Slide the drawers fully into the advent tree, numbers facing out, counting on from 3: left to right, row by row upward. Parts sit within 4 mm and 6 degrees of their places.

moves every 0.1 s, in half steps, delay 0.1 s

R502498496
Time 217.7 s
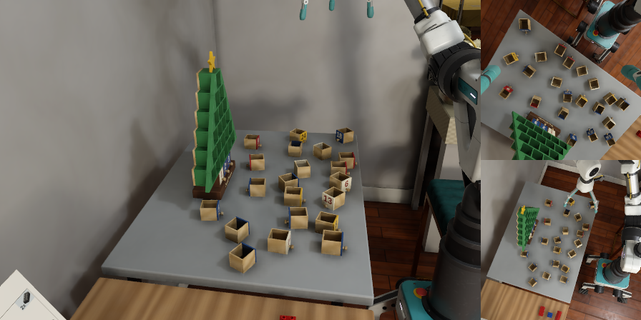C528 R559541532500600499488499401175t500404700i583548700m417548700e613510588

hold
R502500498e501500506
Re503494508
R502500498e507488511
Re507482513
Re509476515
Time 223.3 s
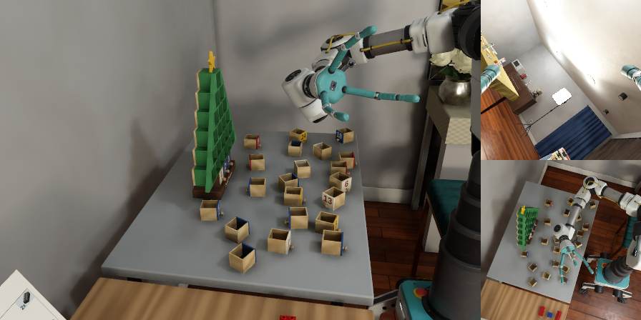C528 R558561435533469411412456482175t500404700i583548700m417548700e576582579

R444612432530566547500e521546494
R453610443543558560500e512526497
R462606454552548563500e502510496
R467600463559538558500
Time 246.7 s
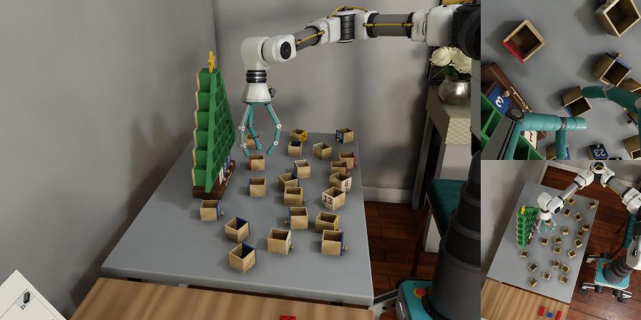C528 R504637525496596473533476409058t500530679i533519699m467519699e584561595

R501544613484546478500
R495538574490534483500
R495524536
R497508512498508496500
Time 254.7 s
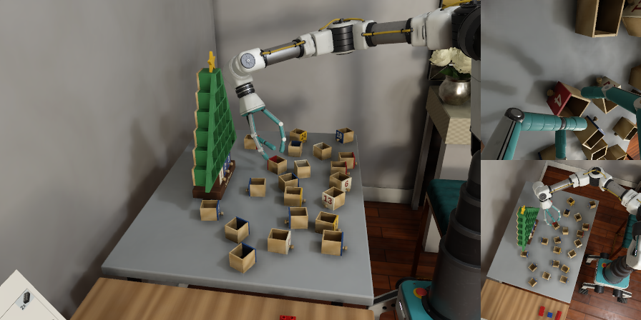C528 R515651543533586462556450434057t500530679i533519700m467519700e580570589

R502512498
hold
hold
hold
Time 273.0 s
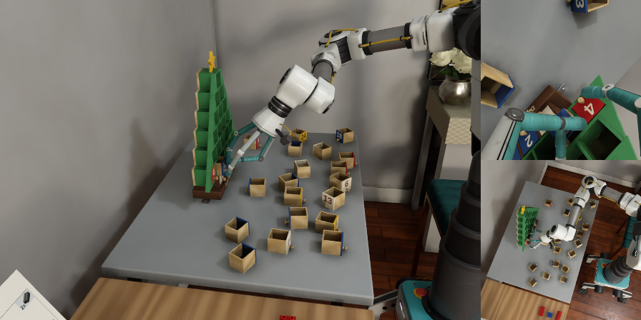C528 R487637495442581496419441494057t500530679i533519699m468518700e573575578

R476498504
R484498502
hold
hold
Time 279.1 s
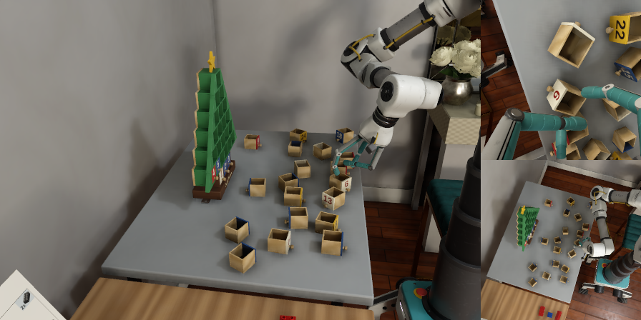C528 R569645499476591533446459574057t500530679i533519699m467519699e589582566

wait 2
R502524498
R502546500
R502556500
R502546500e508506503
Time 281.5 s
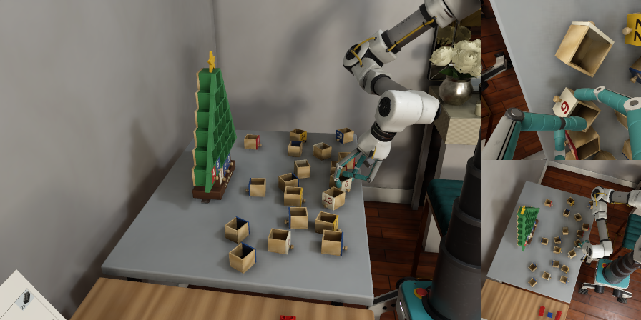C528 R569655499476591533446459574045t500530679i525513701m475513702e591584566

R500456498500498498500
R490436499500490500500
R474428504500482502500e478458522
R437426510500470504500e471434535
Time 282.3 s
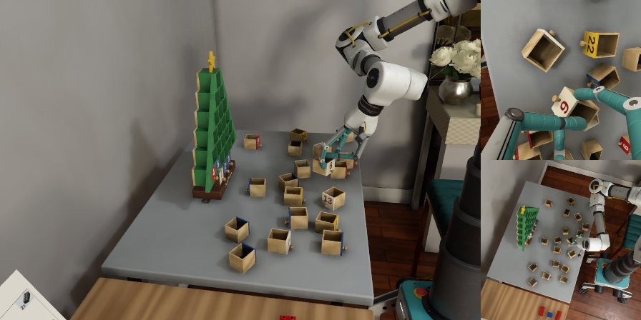C528 R551637501467591525430458558044t500530679i525512702m475512702e584567574

R347470526503450510500e494428548
R345478528505450513500e496436540
R345486528507450513500e499446534
R346494532507450515500e502456526
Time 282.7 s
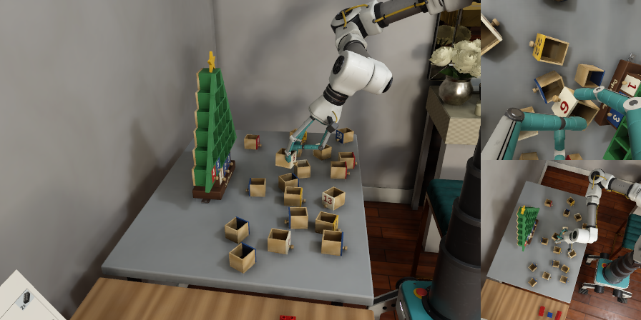C528 R528633505458589517420454539044t500530679i525512702m475512702e583558579

R350500532509452515500e502466520
R372506532509458515500e504478516
R403510529507466513500e505488513
R442508519
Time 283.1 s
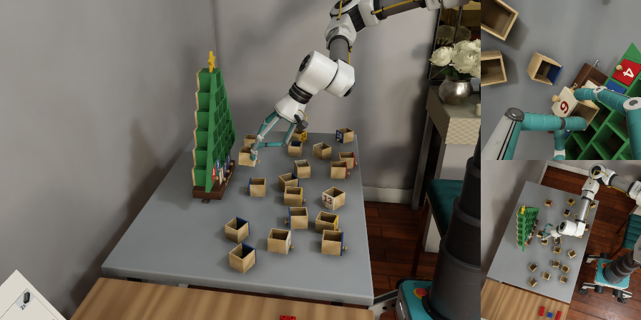C528 R501633510447584507416446512044t500530679i525512702m475512702e582551583

hold
hold
hold
hold
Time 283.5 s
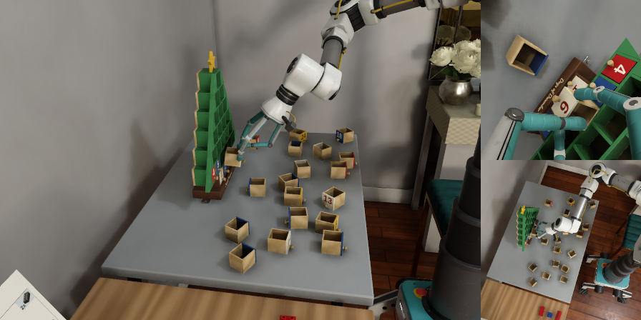C528 R495634512444583505417444506044t500530679i525512702m475512702e583551583

R495506506500498502500
R491514513498496502500
R489516515
R493514513
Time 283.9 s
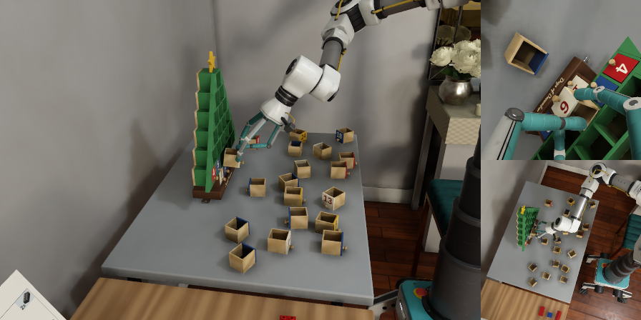C528 R494636513444583504418444505044t500530679i525512702m475512702e583551584

R495508508
R495504506
R492498501498504496500
R486492497499508492500
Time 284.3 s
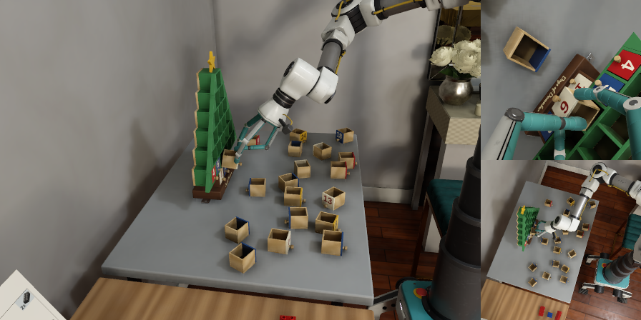C528 R493638515444583503417444505044t500530679i526512701m475512702e584552584

R477484492498516484500
R469482489496520478500
R465482491496520478500
R465486493498516484500
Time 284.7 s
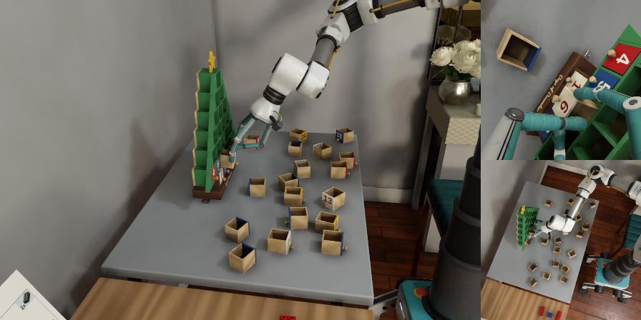C528 R489636514452587506414451513044t500530679i526511702m475512702e580550580

R476490496499510490500e478484474
hold
hold
hold
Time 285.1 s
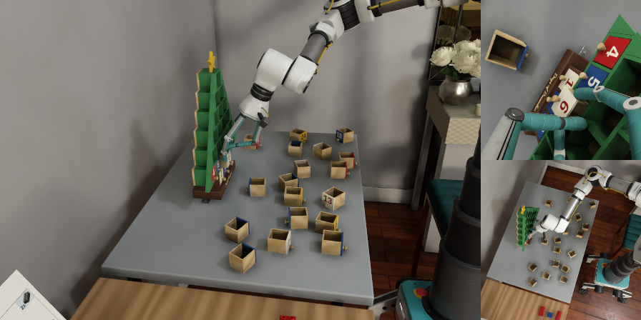C528 R485635514458590507412457519044t500530679i526512702m475512702e576547575

hold
Ri508505500m492505500
hold
Ri509505500m491505500
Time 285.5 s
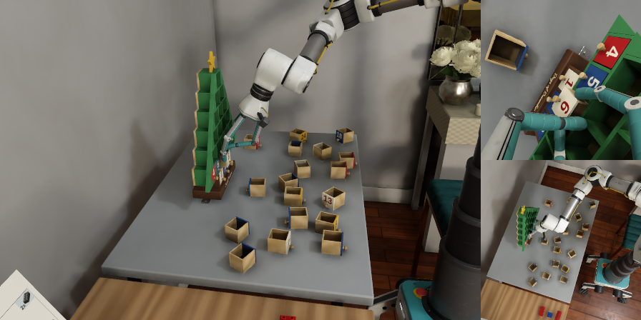C528 R485635514458590507412457519050t500530679i529514702m472515702e576547575

Ri505503499m495503499
Ri501502499m499502499
Ri498501499m501501499
Ri498501499m501500499
hold
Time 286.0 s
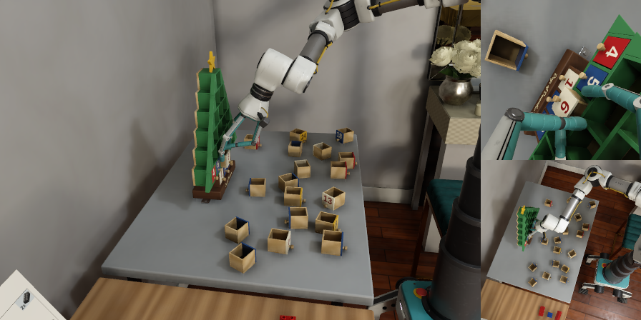C528 R485635514458590507412457519058t500530679i533519700m467519700e576547575

hold
R527502494503490506500
R551506489505480513500
R560510480504468520500
R547508470504464524500
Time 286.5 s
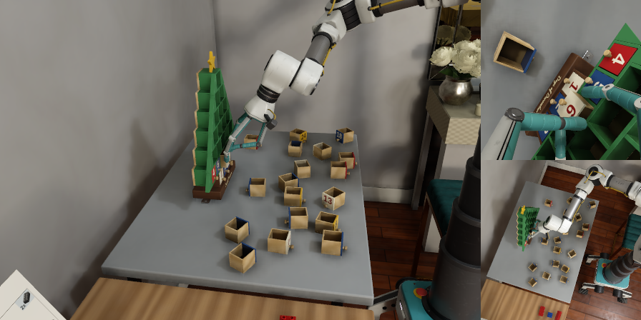C528 R490636513453588506413453512058t500530679i533519700m467519700e577548577

R523508464502466522500
R501508464500472518500
R484504474e502506500
R473502487499492506500e495498493
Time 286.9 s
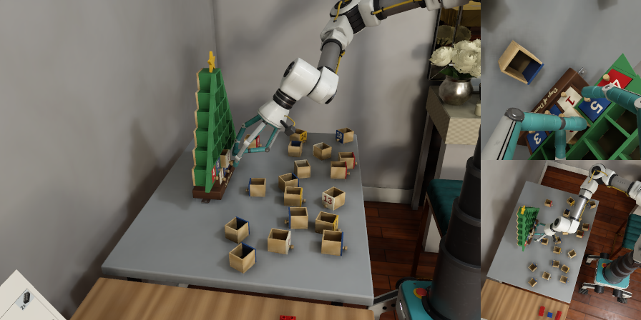C528 R492637508443582497418443496058t500530679i533519700m467518700e582552582

R468498497
R468498503
R474498504
R482498502
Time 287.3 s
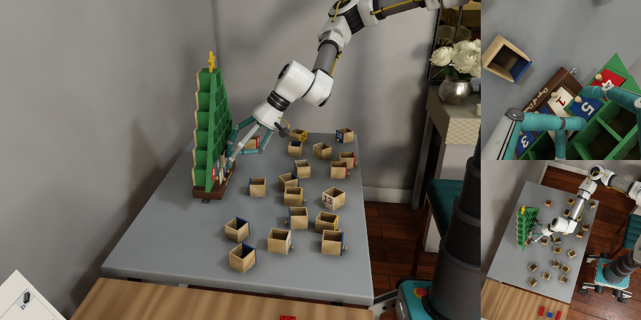C528 R487637507442581496419442494058t500530679i533519700m467518700e581552580

hold
hold
R500496500m500501500
Rm500502499
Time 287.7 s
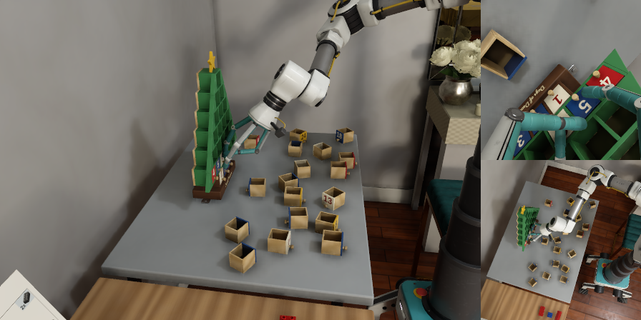C528 R485637507442581496419441495057t500530679i533519700m467518700e580552580

Rm500503499
Rm499504499
Rm498505500
Rm497505502
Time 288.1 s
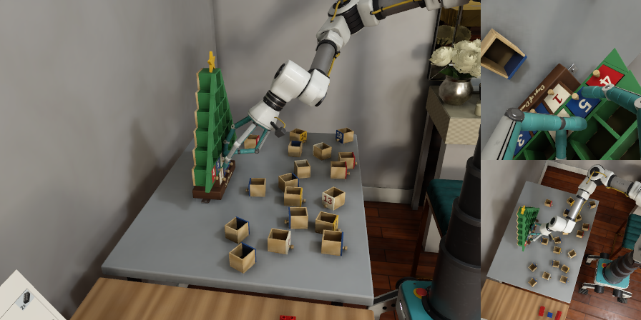C528 R485637508442581496419441495057t500530679i533519700m468519698e580552580

R504498498500498500500m497504502
R524496506502490496500m498503502
R546492518505478492500m497503502
R576490547507464489500m499500501e545454575
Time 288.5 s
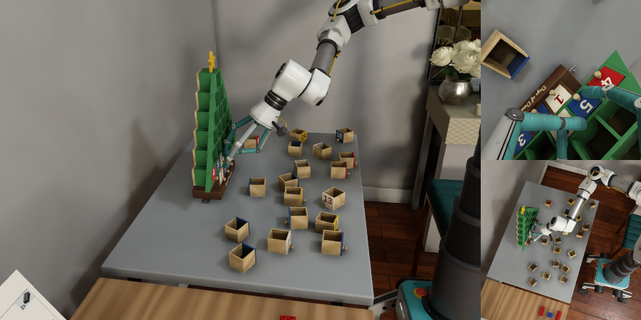C528 R487637508442582495419442492059t500530679i533519700m466522700e581551581

R595490575509454487500m501498499e567438597
R603492600509448487500m502497499e586428609
R604494612507444487500m501498499
R599498618505442486500
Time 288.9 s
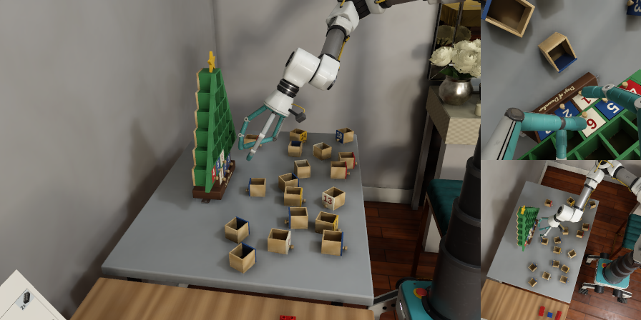C528 R502636520451586485420449468058t500530679i533519700m467520700e590543594

R595500621503440488500
R593502623503440490500
R589504625501440492500
R585508624499442494500
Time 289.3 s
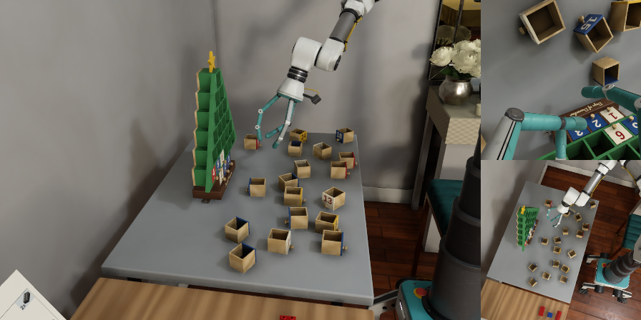C528 R519637540463589472433454442058t500530679i533519700m467519700e607532609

R581512624498442496500e585474538
R581520622496442500500e585510532
R581526620494440499500
R569534599492446501500
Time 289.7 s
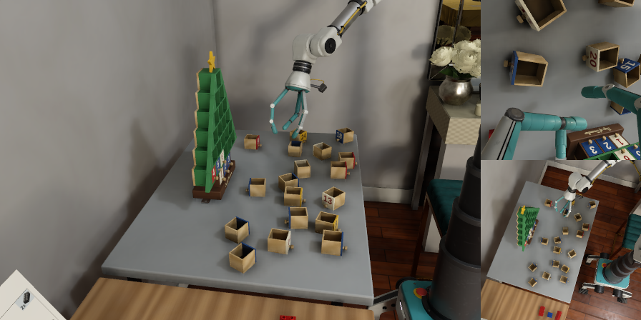C528 R533640561475589461454454424058t500530679i533519700m467519700e622526616

R549536573492456501500
R528530539494472501500
R513516515498484502500
R506504503
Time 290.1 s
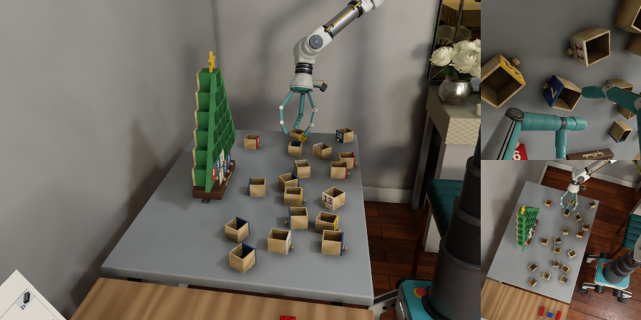C528 R541646573485586452473450418058t500530679i533519700m467519700e628530618

hold
hold
hold
R502522496
R502544496
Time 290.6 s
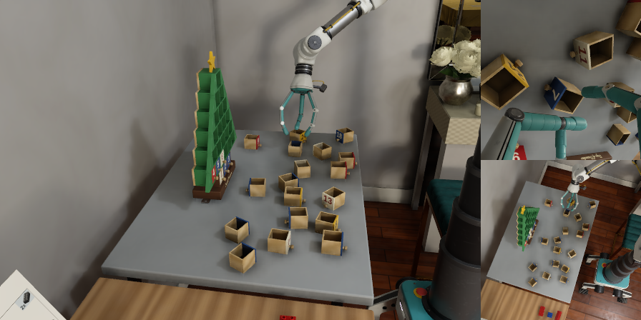C528 R541646573485587452474450417058t500530679i533519700m467519700e628531618

R502554496
R502546498
R502528498
hold
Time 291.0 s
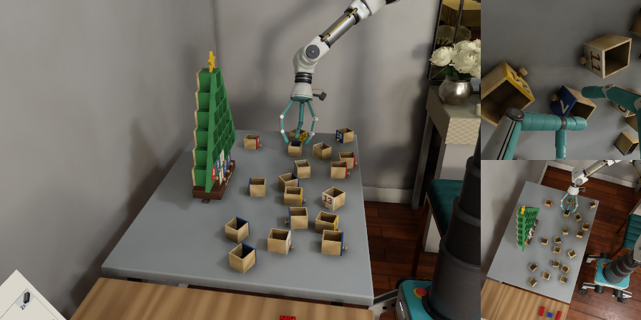C528 R541654573485587452474450417058t500530679i533519700m467519700e625534617

hold
hold
hold
Ri492495500m509495500
Ri493496501m507496501
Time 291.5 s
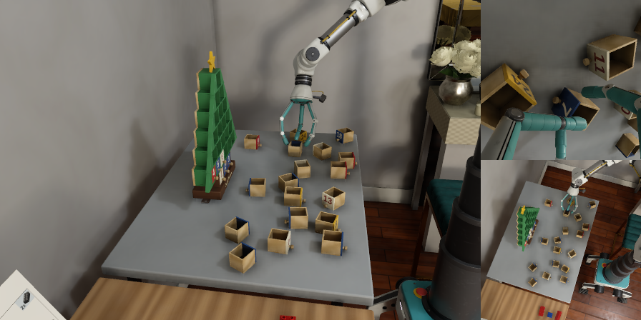C528 R541655573485587452474450417057t500530679i533519700m467519700e624535616

Ri493496501m507496501
Ri493496500m507496500
Ri491495499m509495499
Ri491496499m510495499
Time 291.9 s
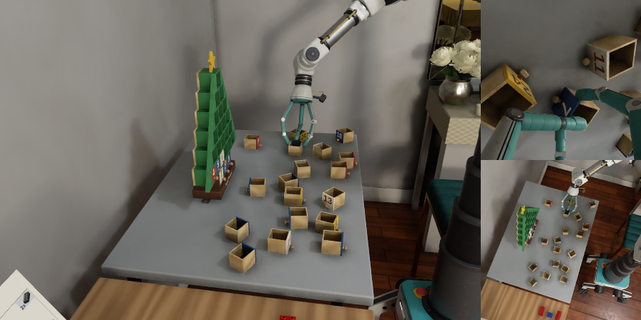C528 R541655573485587452474450417045t500530679i526513701m475513701e624535616

Rm509497499
Rm509498498
hold
hold
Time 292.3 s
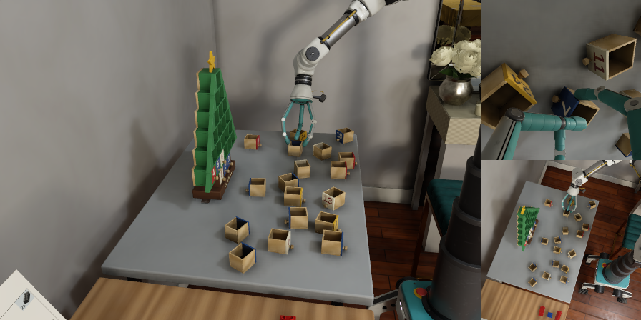C528 R541655573485587452474450417045t500530679i525513701m475512701e624535616

R502478498
R502456496500502500500e515480507
R497434488504514500500e527468513
R492428473506528499500
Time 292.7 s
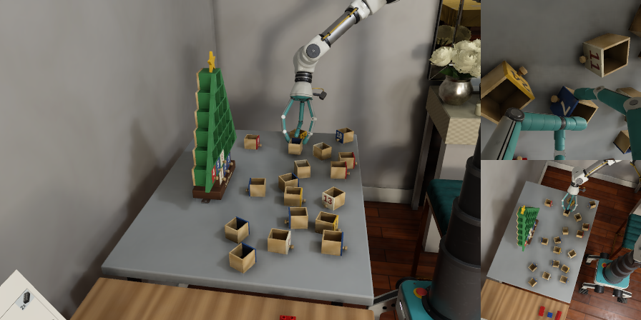C528 R541651573485587452474450418044t500530679i526512701m475512701e625533617

R481430450510542499500
R469436425510552499500
R457444406508560501500e494504497
R448452395506564503500e483530492
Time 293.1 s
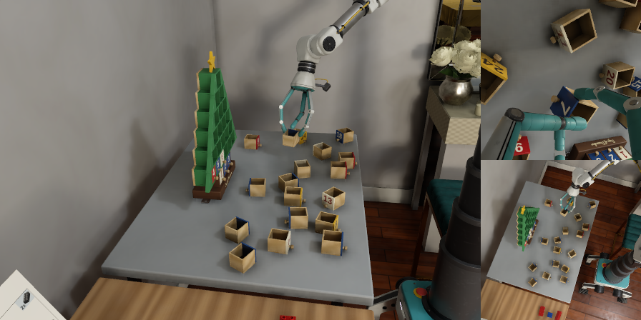C528 R537641566476589462454455423044t500530679i526512701m475512701e629528619

R442460388503566506500e469554485
R435466383501570510500e452570475
R427470377498574516500e431574463
R419476374494578520500
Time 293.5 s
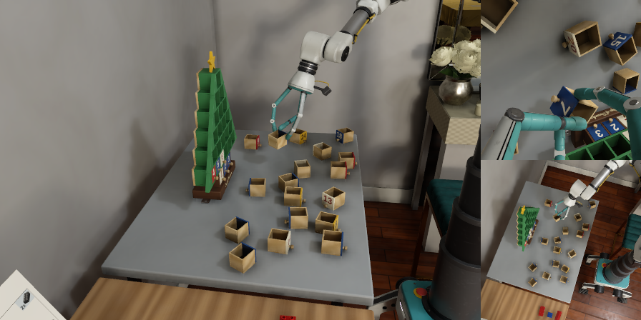C528 R526635549462590477430456444044t500530679i526512701m475512701e624535616

R413482375492578523500
R405490383487578527500
R403500396485572529500
R410508427485562527500e426578415
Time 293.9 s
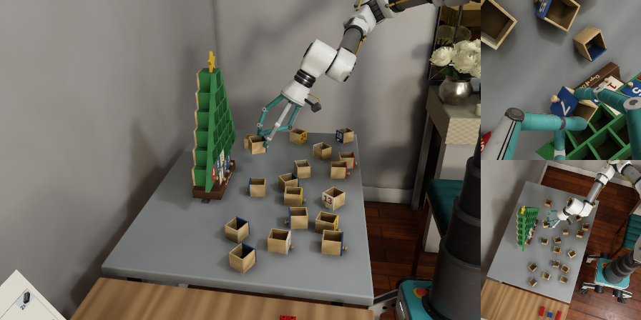C528 R510633530446584494419446479044t500530679i526512701m475512701e607549605

R428512457488548523500
R456508482493530515500
hold
hold
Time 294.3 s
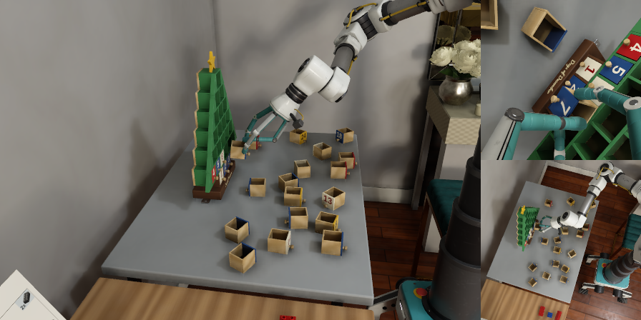C528 R498634524436577504423436504044t500530679i526512701m475512701e597560593

hold
hold
R493506507498500500500
R487514515496500502500
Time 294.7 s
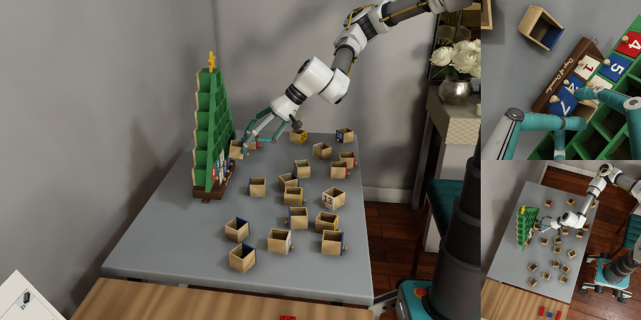C528 R498635524436576505424436505044t500530679i526512701m475512701e596561592

R486516517
R491512513
R495506508
R496504504500500500500
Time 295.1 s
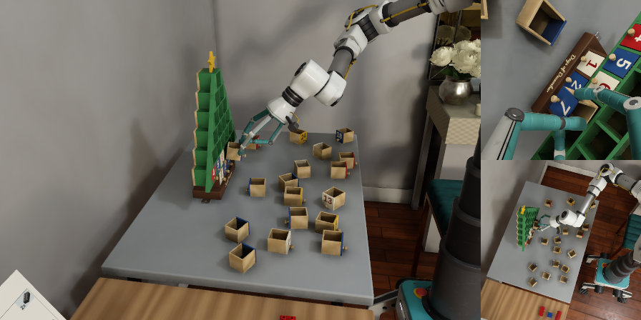C528 R495637527435576503424435506044t500530679i526512701m476512701e598562593

R492498501498504496500
R486494497499508490500
R476486494498516484500
R469482491496520478500
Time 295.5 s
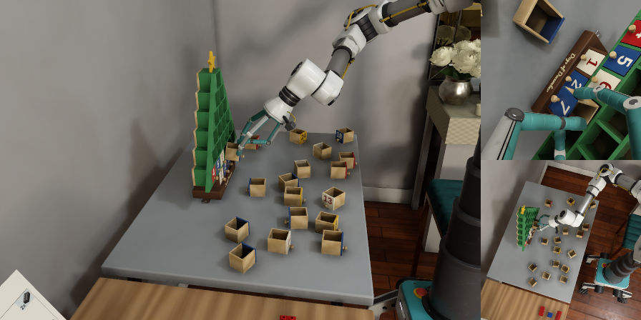C528 R494637527438578504422438508044t500530679i526511701m476512701e596561592

R465482491496520478500
R462484494496516484500
R474490496499510490500
hold
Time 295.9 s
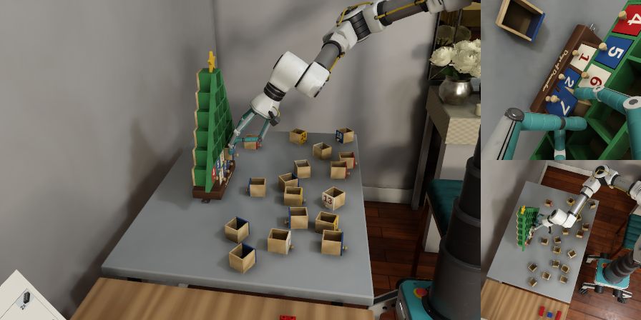C528 R488636526448585508417447518044t500530679i526511701m476512701e589559586

hold
hold
hold
Ri508505500m492505500
hold
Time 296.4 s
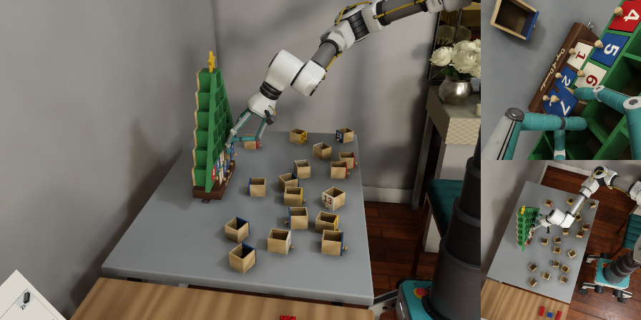C528 R487635526449585509417448519044t500530679i526511701m476512701e587558584

Ri509505500m491505500
Ri505504499m495503499
Ri500502499m498502499
Ri498501499m501501499
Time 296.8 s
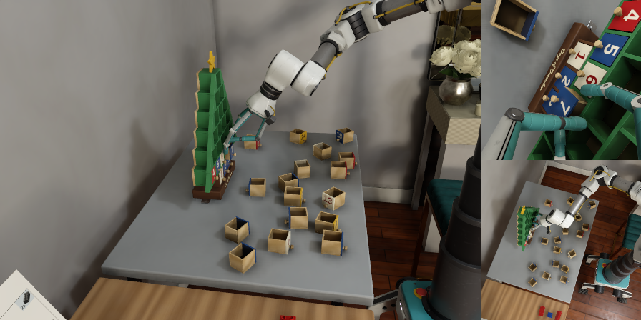C528 R487635526449585509417448519059t500530679i535517701m466518701e587558584

hold
hold
Ri499500499
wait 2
R529502495502488502500e516496520
R551504489506478505500e531496535
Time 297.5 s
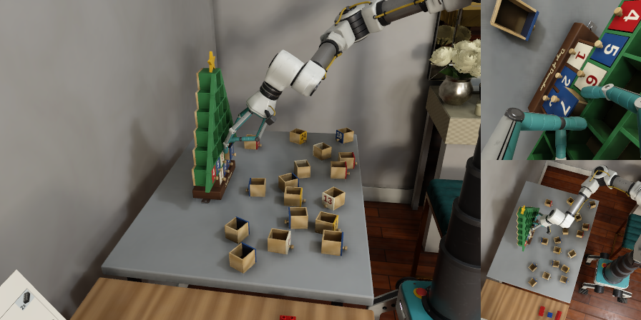C528 R488635526448585509417448518057t500530679i533518699m467519700e587558585

R558506477505466509500e536498540
R543504468505462511500
R520504462501466510500
R499504464501472508500
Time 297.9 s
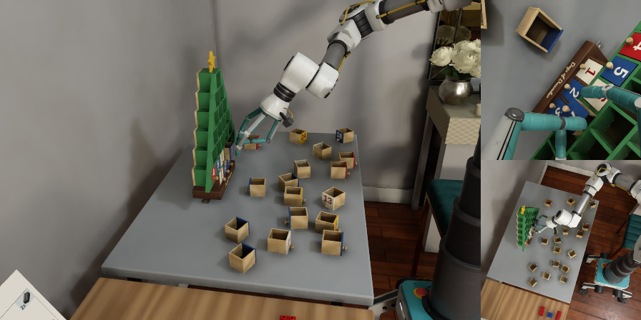C528 R495636522444583502417444502057t500530679i533518699m467519700e592558590

R482502476
R473500489
R468498499
R468496503
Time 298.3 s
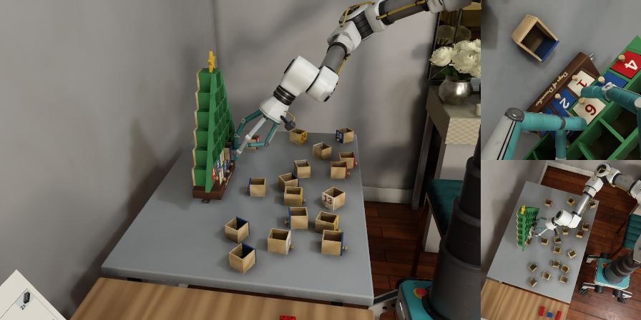C528 R492637519442581497419442494057t500530679i533518699m467519700e592559589

R476496502
R482496502
hold
hold
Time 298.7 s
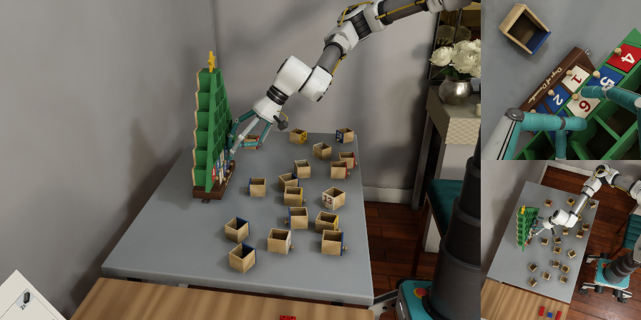C528 R488637519442581496419442494057t500530679i533518699m468518700e590558588

R500498498
Rm498503500
Rm497504500
Rm496506500
R521496494m496507500
R555490487m496507501e522496524
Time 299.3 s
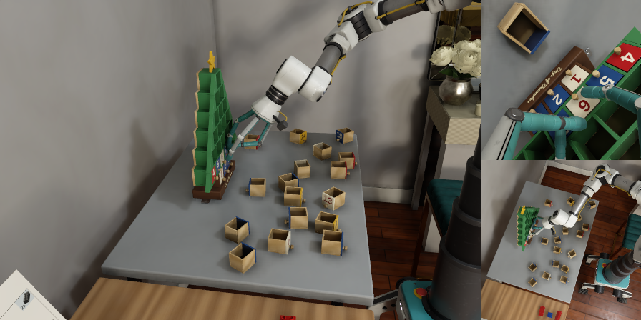C528 R488637519442581496419441495058t500530679i533518699m467520699e590558588

R568488484
R553488487m501497500
Rm503495500
Rm503495500
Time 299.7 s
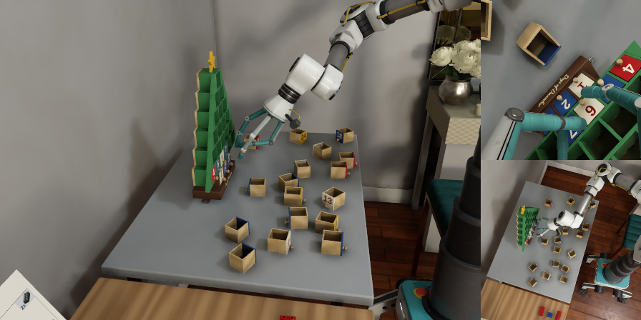C528 R496635517441581496419441494060t500530679i533518699m464523700e593558590

hold
R502498498
hold
R502498498e493478505
Re483456506
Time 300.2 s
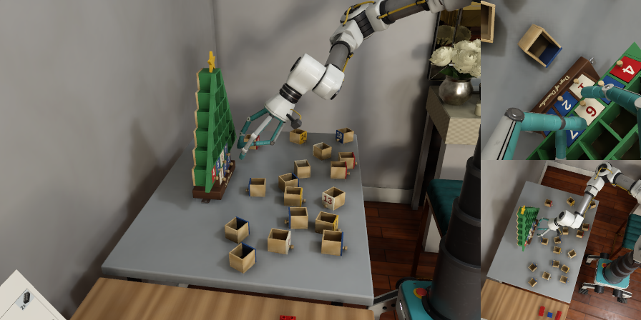C528 R497636517442581496419442494058t500530679i533518699m467519700e593558591

Re475438506
Re472432501
Re472430499
Re472430495
